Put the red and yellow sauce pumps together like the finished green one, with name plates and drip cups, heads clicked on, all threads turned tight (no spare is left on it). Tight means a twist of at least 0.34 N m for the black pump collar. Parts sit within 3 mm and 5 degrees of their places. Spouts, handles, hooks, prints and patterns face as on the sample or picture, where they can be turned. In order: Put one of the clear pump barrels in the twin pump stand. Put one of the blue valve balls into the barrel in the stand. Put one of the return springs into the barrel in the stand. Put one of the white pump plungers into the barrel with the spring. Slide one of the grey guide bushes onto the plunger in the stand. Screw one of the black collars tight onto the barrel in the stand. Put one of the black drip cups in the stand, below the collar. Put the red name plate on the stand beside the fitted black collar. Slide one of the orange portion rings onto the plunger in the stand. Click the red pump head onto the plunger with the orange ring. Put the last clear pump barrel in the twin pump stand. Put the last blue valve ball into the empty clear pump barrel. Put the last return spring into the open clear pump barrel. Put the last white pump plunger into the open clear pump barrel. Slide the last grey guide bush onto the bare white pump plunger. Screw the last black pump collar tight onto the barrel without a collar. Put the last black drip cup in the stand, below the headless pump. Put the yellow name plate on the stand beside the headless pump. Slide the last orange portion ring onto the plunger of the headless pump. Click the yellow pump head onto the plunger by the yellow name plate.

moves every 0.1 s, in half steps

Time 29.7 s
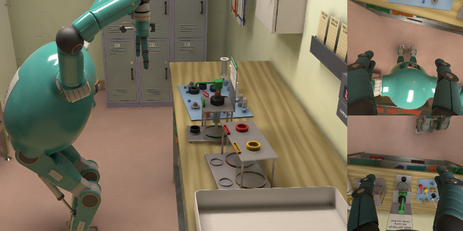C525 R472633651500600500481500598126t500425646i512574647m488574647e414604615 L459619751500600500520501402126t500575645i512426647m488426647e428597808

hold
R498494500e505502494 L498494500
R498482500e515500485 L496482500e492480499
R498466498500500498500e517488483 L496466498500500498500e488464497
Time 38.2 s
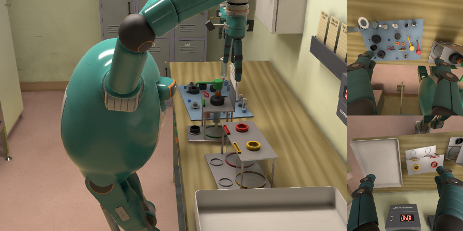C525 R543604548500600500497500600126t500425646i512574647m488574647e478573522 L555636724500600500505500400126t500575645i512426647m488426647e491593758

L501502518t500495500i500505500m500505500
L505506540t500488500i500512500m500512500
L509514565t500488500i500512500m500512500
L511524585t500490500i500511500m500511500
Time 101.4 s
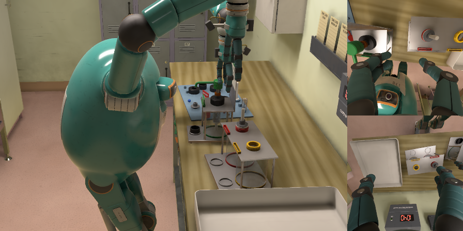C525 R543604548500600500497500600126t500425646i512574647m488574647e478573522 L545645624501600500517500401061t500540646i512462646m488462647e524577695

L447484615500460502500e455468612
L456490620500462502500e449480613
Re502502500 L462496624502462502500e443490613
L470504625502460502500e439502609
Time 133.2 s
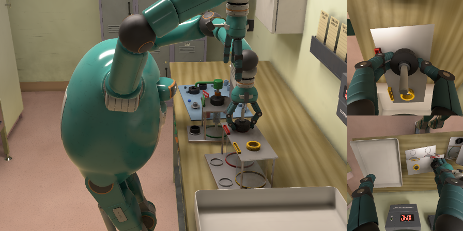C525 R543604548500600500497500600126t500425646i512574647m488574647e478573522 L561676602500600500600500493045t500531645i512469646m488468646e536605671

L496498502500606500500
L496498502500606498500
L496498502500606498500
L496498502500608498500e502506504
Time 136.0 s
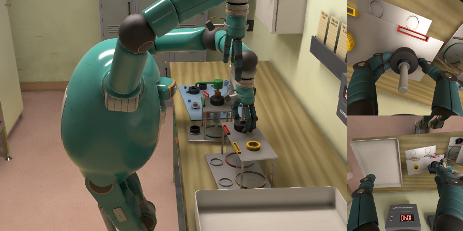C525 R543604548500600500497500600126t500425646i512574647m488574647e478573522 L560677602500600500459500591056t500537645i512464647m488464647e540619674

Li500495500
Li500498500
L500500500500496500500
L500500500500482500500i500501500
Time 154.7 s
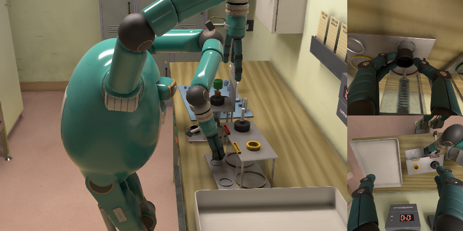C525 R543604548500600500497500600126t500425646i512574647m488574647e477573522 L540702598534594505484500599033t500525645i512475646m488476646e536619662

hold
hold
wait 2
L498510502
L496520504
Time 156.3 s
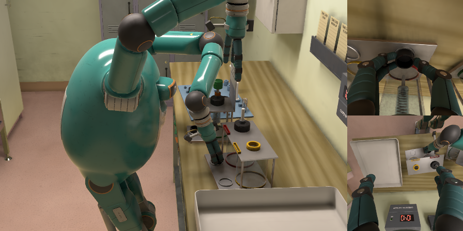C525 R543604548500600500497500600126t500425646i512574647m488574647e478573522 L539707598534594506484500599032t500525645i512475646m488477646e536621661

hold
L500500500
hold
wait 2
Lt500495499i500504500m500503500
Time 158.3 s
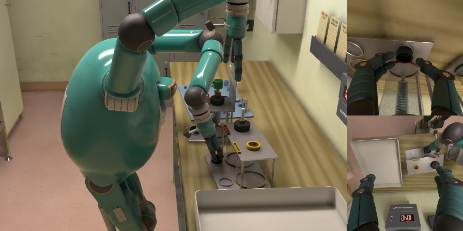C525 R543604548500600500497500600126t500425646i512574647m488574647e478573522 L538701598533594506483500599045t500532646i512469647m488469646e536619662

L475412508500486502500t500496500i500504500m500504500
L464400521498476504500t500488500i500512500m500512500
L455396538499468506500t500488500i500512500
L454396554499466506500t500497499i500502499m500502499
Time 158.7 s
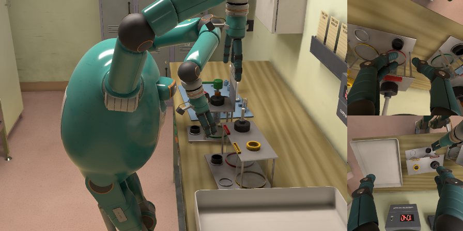C525 R543604548500600500497500600126t500425646i512574647m488574647e478573522 L529679604529595510465501594026t500522646i512479647m488479647e535606666

L457398564499466506500t500494498i500505499m500505499
L464404573499466508500t500499500i500501500m500501500
L471410583499464508500t500495499i500504500m500504500
L486418594499464506500t500494499i500505499m500504499
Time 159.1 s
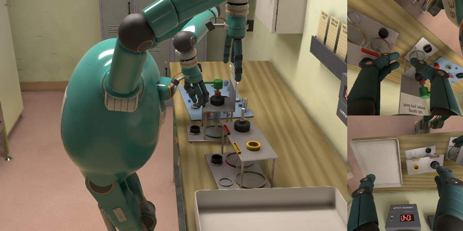C525 R543604548500600500497500600126t500425646i512574647m488574647e478573522 L522659621521597514442501582021t500519645i512481646m488481646e534594680

L499428604499464506500t500500501i500502501m500501501e487460609
L513442613497464506500t500499500i500501500m500501500e482472624
L524456616497466506500t500503501i500499501m500499501e477488632
L532470622496466504500e469502635
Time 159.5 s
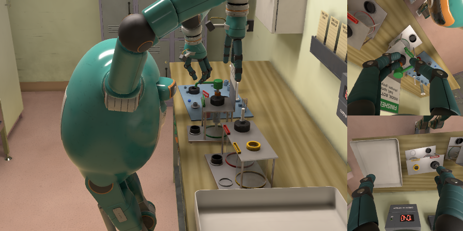C525 R543604548500600500497500600126t500425646i512574647m488574647e478573522 L525647645514598515423501564019t500518645i512482646m488482646e530589706

L536478621496464504500e459510632
L536492623496464504500e452522626
L532500624496466502500e442526619
L526514624496466502500e433532612
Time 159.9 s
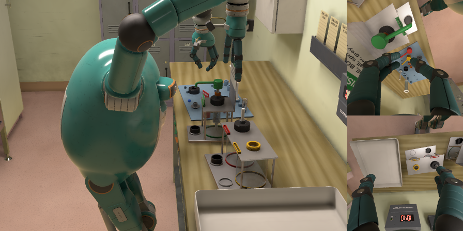C525 R543605548500600500497500600126t500425646i512574647m488574647e478573522 L531646672507599514409500542020t500519645i512482647m488481647e519593735

L520524623496466502500e424534603
L514536621494466502500e414536595
L508546618494466502500e407536586
L505554614496466500500e406534572
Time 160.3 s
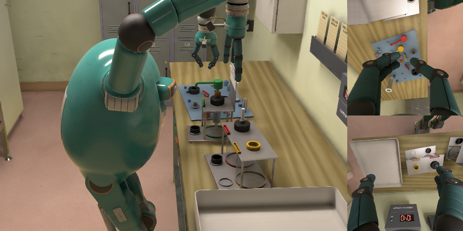C525 R543605548500600500497500600126t500425646i512574647m488574647e478573522 L533653695502599511402500520020t500519645i512482647m488481647e500600756

L505560612496466500500e404526558
L505564610494466500500
L509564608494464499500
L511572605496464498500
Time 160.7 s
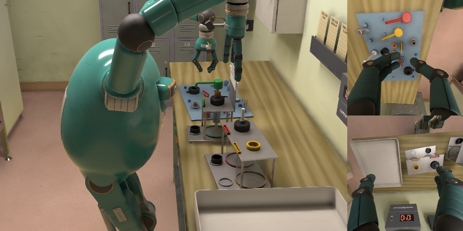C525 R543604548500600500497500600126t500425646i512574647m488574647e478573522 L535669722499600506400500490020t500519645i512482647m488481647e480606766

L513574603496466498500
L514578597494466499500
L514582591494466499500
L510584575496470498500
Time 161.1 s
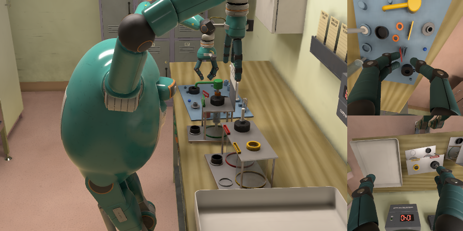C525 R543604548500600500497500600126t500425646i512574647m488574647e478573522 L537686743499600502406499466020t500519645i512482647m488481647e471609769

L509578555496474498500
L507560532498482496500
L503540512500488498500
L500520502500494498500
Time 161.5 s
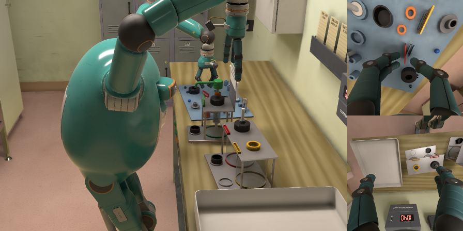C525 R543604548500600500497500600126t500425646i512574647m488574647e478573522 L538698749499600500411499454020t500519645i512482647m488481647e472611770

L500510502
hold
hold
hold
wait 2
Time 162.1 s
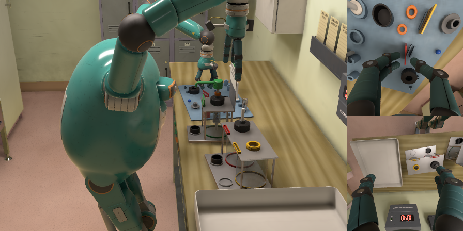C525 R543604548500600500497500600126t500425646i512574647m488574647e478573522 L538699749500600500411500454020t500519645i512482647m488481647e472611770

L498518500
L498536500t500497500i500504500m500504500
L498538500t500496500i500505500m500505500
L500528500t500496500i500505500m500505500
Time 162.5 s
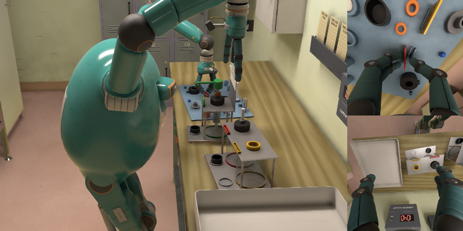C525 R543604548500600500497500600126t500425646i512574647m488574647e478573522 L538705749500600500411500454014t500517645i512485647m488485647e474613770

L500514500t500496500i500505500m500505500
Lt500496500i500505500m500505500
Lt500496500i500505500m500505500
Lt500496500i500506500m500505500
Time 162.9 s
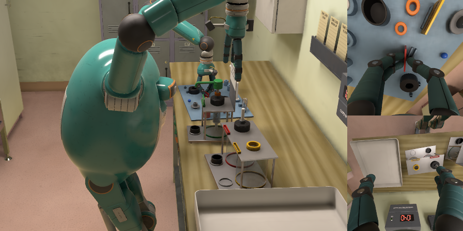C525 R543604548500600500497500600126t500425646i512574647m488574647e478573522 L538706749500600500411500454005t500512645i512491647m488490647e474614770

Lt500496500i500506500m500505500
Lt500496501m500505500
Lt500499499i500502499m500501499
Lt500496498i500504498m500503498
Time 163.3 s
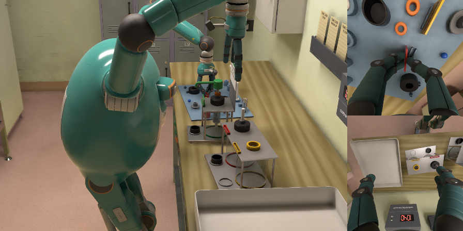C525 R543604548500600500497500600126t500425646i512574647m488574647e478573522 L538706749500600500411500454001t500511646i512493647m488492647e474613770

L500498500t500494496i500505497m500504497
L500480500
L500456496t500493497i500505498m500505498
L499428482t500494498
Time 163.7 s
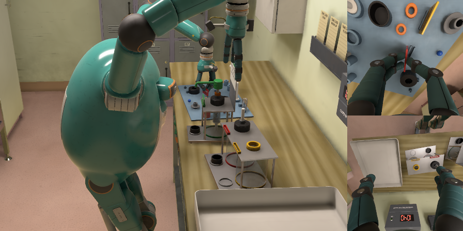C525 R543604548500600500497500600126t500425646i512574647m488574647e478573522 L538700749500600500411500454000t500510645i512494647m488492646e473612770

L501406464500504500500
L501396444500506502500
L500394428500506502500
L501396420500506502500
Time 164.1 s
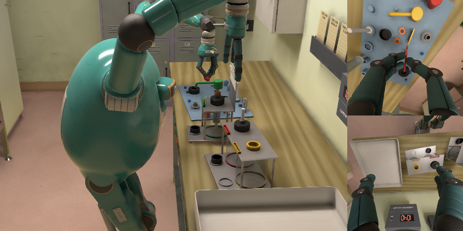C525 R543604548500600500497500600126t500425646i512574647m488574647e478573522 L538677735500600500409500458000t500510645i512493647m488492646e471608769

L501398416500506500500e535482487
L501402410500506500500
L500406406500506500500
L500414402498506502500
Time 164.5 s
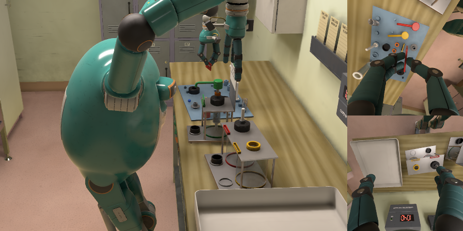C525 R543604548500600500497500600126t500425646i512574647m488574647e478573523 L538656716501600501408501462000t500510645i512493647m488492646e481605766

L500420398498506502500
L499428390498506502500
L498436384500506500500e584462443
L498450378500506500500
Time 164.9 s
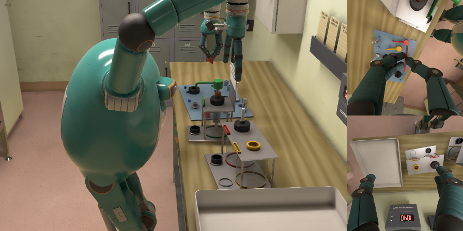C525 R543604548500600500497500600126t500425646i512574647m488574647e478573523 L538642695500600500406500466000t500510645i512493647m488492646e499598756

L494464374498506500500
L493482372498506502500
L493496370498506500500e572470404
L491510368498506500500
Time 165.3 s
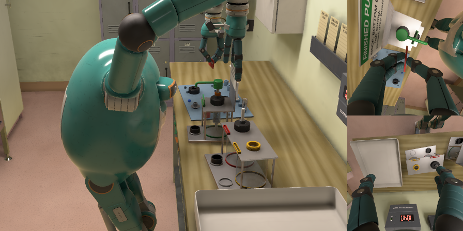C525 R543605548500600500497500600126t500425646i512574647m488574647e478573523 L537638663500600500404500470000t500510645i512493647m488492646e517592737

L491520368498506500500
L495532372498506500500
L502540375498506500500e547502386
L508548379500506500500e539508384
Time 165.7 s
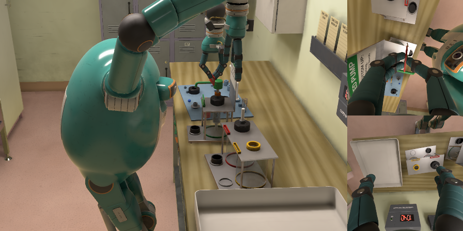C525 R543604548500600500497500600126t500425646i512574647m488574647e478573523 L537645635499600501403500475000t500510645i512493647m488492646e529590712

L514554380500506500500e533520385
L520562384498506500500e527532389
L525564388498506498500
L526564402498504498500
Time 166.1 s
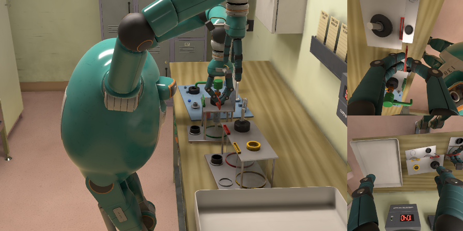C525 R543604548500600500497500600126t500425646i512574647m488574647e477572523 L541658610499600501402500479000t500510645i512493647m488492646e535596687

L523556418498504498500
L519542444498504500500
L513528465
L507518483
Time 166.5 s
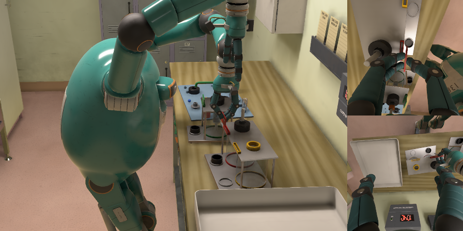C525 R543604548500600500497500600126t500425646i512574647m488574647e477572523 L544666599499600500402499480000t500510645i512493647m488492646e536603673

L503508494
hold
hold
hold
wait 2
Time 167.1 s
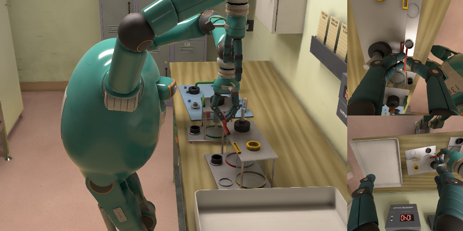C525 R543604548500600500497500600126t500425646i512574647m488574647e477572523 L545667599499600500402499481000t500510645i512493647m488492646e536604673

L506502498510502497500
L512504495520502494500
L511504491524500496500
L509504493522500496500i500506498
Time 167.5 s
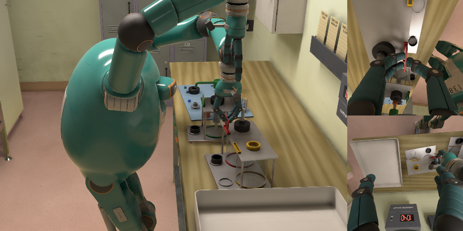C525 R543604548500600500497500600126t500425646i512574647m488574647e477572523 L547667598502599514402504481000t500510645i512493647m488492646e533604665

L506508498
L502510500504500498500
L500512502
L500510500
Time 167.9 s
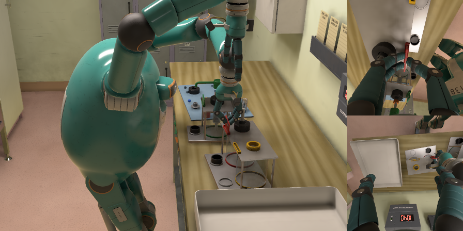C525 R543604548500600500497500600126t500425646i512574647m488574647e477572523 L547670598503598517402506482000t500510645i512494647m488492646e532605661

L500508496
L500508496498500500500
L500508500490500499500
L500508506482500497500
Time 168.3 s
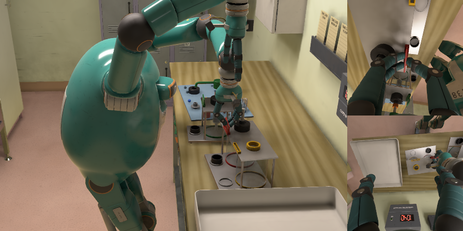C525 R543604548500600500497500600126t500425646i512574647m488574647e477572523 L547671598504599513402506481000t500510645i512493647m488492646e533605662

L499508510478500498500
L499508508478502498500
L498504504486500497500
hold
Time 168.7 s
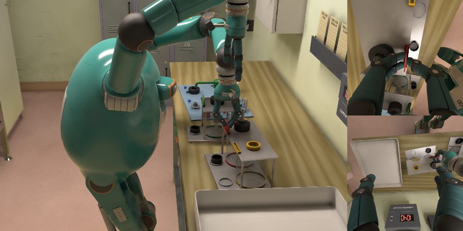C525 R543604548500600500497500600126t500425646i512574647m488574647e477572523 L547673599506600500402506481000t500510645i512493647m488492646e536606673

hold
Lt500495498i500505497m500503499
Lt500498499i500502499m500501500
Lt500501500i500499500m500499500
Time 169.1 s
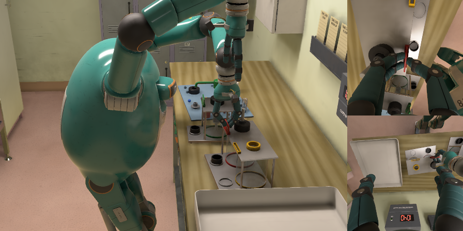C525 R543604548500600500497500600126t500425646i512574647m488574647e477572523 L547673599506600500402506481001t500510645i512493647m488492647e536606673

Lt500502500i500498500m500498500
Lt500503500i500497500m500497500
Lt500504500i500496500m500495500
Lt500505500i500493500m500495500
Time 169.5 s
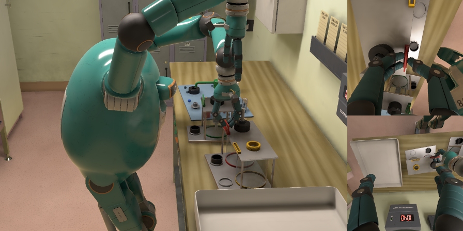C525 R543604548500600500497500600126t500425646i512574647m488574647e477572523 L547673599506600500402506481008t500514645i512490647m488488647e536606673

Lt500503500
Lt500501500
Li500499499
hold
hold
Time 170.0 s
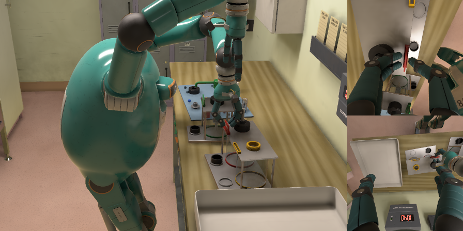C525 R543604548500600500497500600126t500425646i512574647m488574647e477572523 L547673599506600500402506481013t500516645i512486646m488486647e536606673

L498480500
L494458500
L492448501
L491452507500496502500t500505500i500495500m500495500
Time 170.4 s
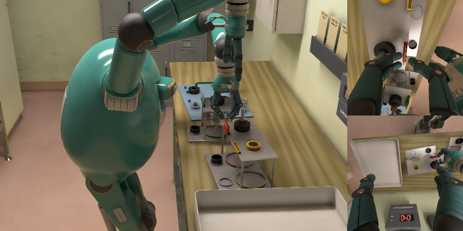C525 R543604548500600500497500600126t500425646i512574647m488574647e477572523 L546664599506600500402506480013t500516645i512486646m488486647e535602673

L486456525500488502500t500509500i500491500m500491500e494466525
L480458552500476500500m500491500
L474454578500466500500
L468448599500458502500
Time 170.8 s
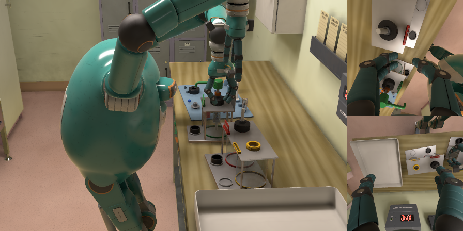C525 R543604548500600500497500600126t500425646i512574647m488574647e478573522 L541654612506600501408506461030t500524645i512477646m488477647e534594684

L469450613500454504500
L472456621500452504500e471462613
L478466624502452502500e462468618
L484474628502452502500e456482622
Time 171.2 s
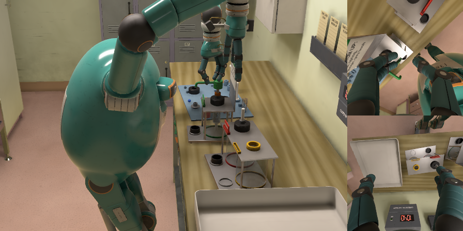C525 R543604548500600500497500600126t500425646i512574647m488574647e478573522 L536646635504600502424504435031t500525645i512477646m488476647e528586708

L493486631500452504500e450496623
L499502631500452504500e446508619
L503514630500454502500e439520615
L507528628500454502500e436530606
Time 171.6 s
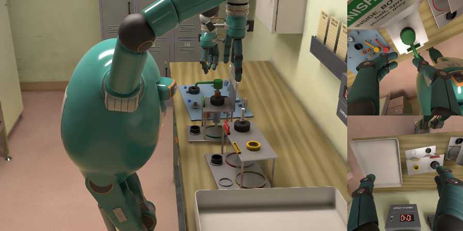C525 R543604548500600500497500600126t500425646i512574647m488574647e478573522 L535646667502600502456502410031t500525645i512477646m488476647e516587735

L508538624500452502500e432532594
L510550620500452502500e431538584
L514558615500452500500e430538572
L515568609500454500500
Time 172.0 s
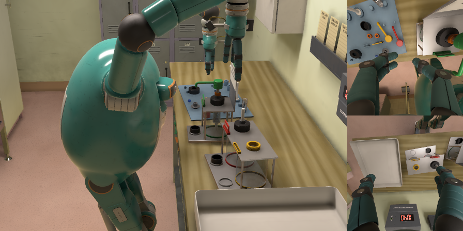C525 R543604548500600500497500600126t500425646i512574647m488574647e478573522 L537658692500600501491501400031t500525645i512477646m488476647e500595754

L519576605500454500500
L522580600500452500500
L524584596500452500500
L526586594500454500500
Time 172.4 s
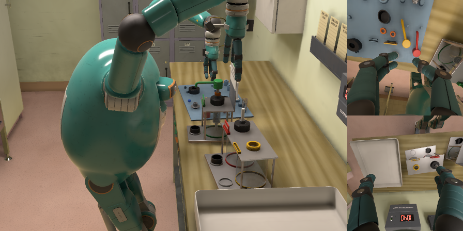C525 R543604548500600500497500600126t500425646i512574647m488574647e478573522 L541676714499600501526501404031t500525645i512477646m488476647e488604763

L528590590500454500500
L527592586500454498500
L524586574500458498500e500518506
L521576560500462498500
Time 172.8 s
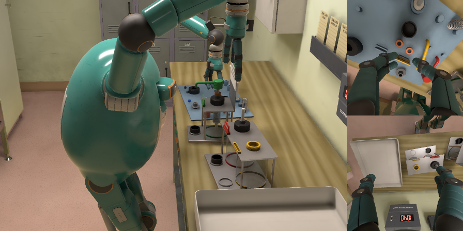C525 R543604548500600500497500600126t500425646i512574647m488574647e478573522 L546695732499600500556500417031t500525645i512477646m488476647e486609766

L515558539500474498500
L508540521500484500500
L505520508500492500500
L502508504500496500500
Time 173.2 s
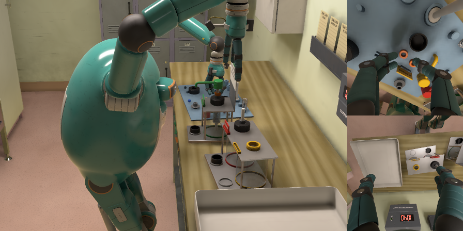C525 R543604548500600500497500600126t500425646i512574647m488574647e478573522 L548703736499600500565500424031t500525645i512477646m488476647e488612766

L500504500
hold
hold
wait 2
L500518502502498498500
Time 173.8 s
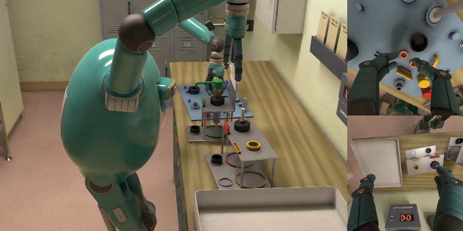C525 R543604548500600500497500600126t500425646i512574647m488574647e478573522 L548703736499600500566500424031t500525645i512477646m488476647e488612766

L498534502t500496500i500503500m500504500
L498536500t500495500i500504500m500505500
L500528500m500505500
Lt500495500i500504500m500505500
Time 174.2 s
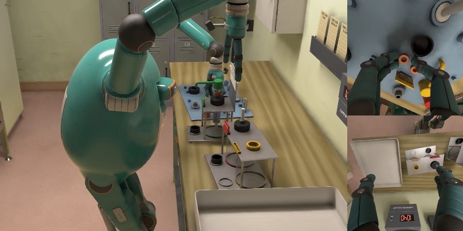C525 R543604548500600500497500600126t500425646i512574647m488574647e478573522 L548710736500600500566500425023t500520645i512480646m488480647e490615766

L500504500t500496500i500504500m500505500
Lt500496500i500504500m500505500
Lt500495500i500504500m500505500
Lt500501500i500501500m500501500
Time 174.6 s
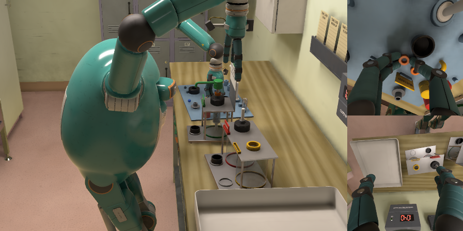C525 R543604548500600500497500600126t500425646i512574647m488574647e478573522 L548710736500600500566500425017t500517646i512483646m488484647e490615766

Lt500497499i500502500m500503499
Lt500495498i500503499m500505498
Lt500494498m500504498
L500496500t500494498i500504499m500505499
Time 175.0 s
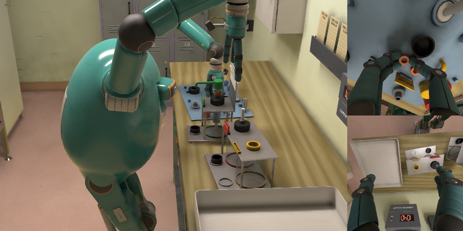C525 R543604548500600500497500600126t500425646i512574647m488574647e478573522 L548710736500600500566500425015t500517645i512484647m488485647e490615766

L500480500
L500456498m500505499
L495428486500502500500m500505498
L487406469500506500500
